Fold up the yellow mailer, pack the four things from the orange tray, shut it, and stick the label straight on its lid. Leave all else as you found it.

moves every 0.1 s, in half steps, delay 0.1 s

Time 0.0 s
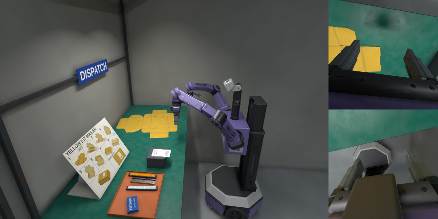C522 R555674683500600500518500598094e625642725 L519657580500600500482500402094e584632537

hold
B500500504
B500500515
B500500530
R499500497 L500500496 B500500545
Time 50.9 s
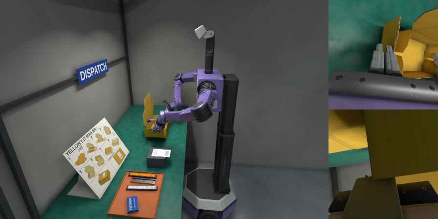C522 R481680651424564511485500401002e534609720 L473669564457577547512453588007e543594477

L493506521514502499540
L491510541527502496540
L494518570534502496540
Re498510495 L497520589530500496539e436510526
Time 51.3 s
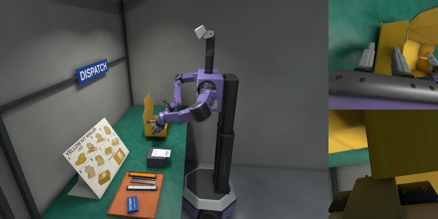C522 R481680651424564511485500401002e534609720 L472670570459571557512442581047e539594478

L502526597
L505526587508500498500
L503518557
L499510527
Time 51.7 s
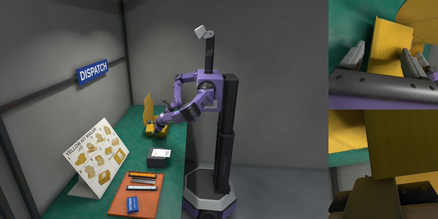C522 R481680651424564511485500401002e534609720 L473673584460567562511436576076e530597483

hold
hold
hold
L498504512483500502478
L498506524468500505500
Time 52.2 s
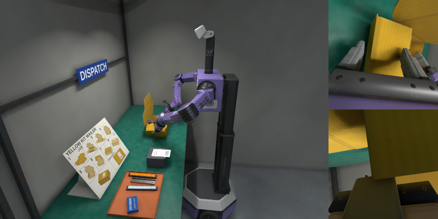C522 R481680651424564511485500401002e534609720 L474674586459567562511436576074e527598485

L498504538456502506500
L498504542453500506500
L498508538453500506500
L495514529453500506500e426500578
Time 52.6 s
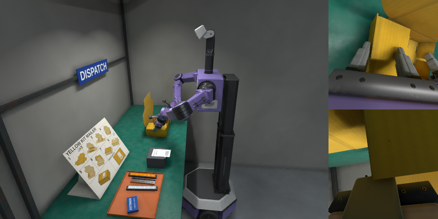C522 R481680651424564511485500401002e534609720 L474674592457579544514458590055e514597495

L495526518453500506500
L492534510453500506500
R496518503 L494540499453500506500
R496514503 L492540489453500506500
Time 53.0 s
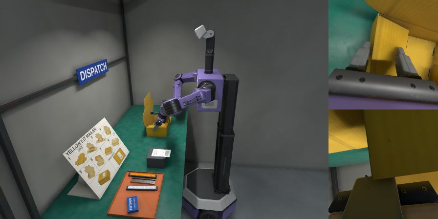C522 R481680651424564511485500401002e534609720 L474678595453586520515486598054e503597509

R496510503 L494542478453500506500e463506571
R496508503 L491540470456500506500e473510563
R497506501 L495528477469500503500e484512541
hold
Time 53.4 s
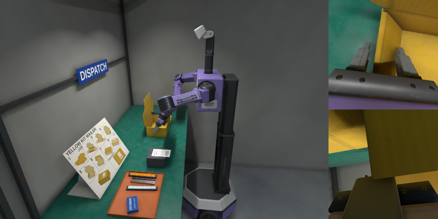C522 R480680651424564511485500401002e534609720 L473685591449586496515514598054e498598520

hold
L498504499
hold
L498502499500500500460
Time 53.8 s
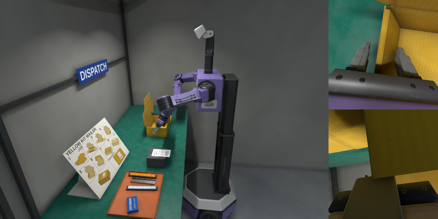C522 R480680651424564511485500401002e534609720 L473686590449586492515518597054e497599521

L498502499502500501460
L499502497504500502460
L500504496507498499490
L498504499510498499490
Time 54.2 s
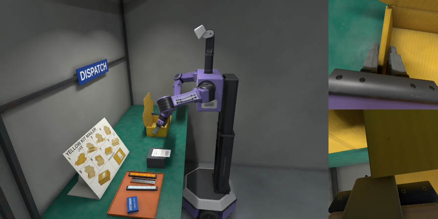C522 R480680651424564512485500401002e534609720 L473686590449586497515513598022e498599518

L496500503517498498478
L497498501519500499500
L498498499512500500500
hold
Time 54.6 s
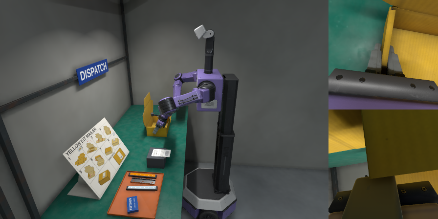C522 R480680651424564511485500401002e534609720 L473686590451587506515501599013e501598513

hold
L498500499
hold
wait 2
L498508499499500502508
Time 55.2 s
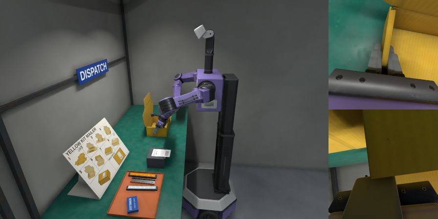C522 R480680651424564511485500401002e534609720 L473686590451587506515501599013e501598513

L498514499
L498522499
L498530499
L498536499501500498500e502522501
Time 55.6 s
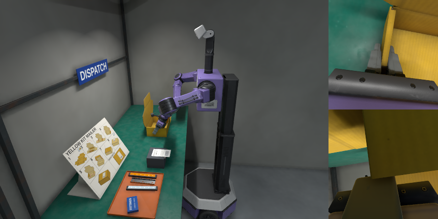C522 R480680651424564511485500401002e534609720 L473687590450586506515501599014e501599513

L498538499
L498536499502500501506
hold
hold
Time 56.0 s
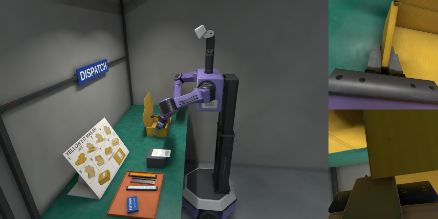C522 R480680651424564511485500401002e534609720 L474689590453588507515501599014e501600513

hold
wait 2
R499506502501500498510
R502498501499500497507
R507464499498502487500
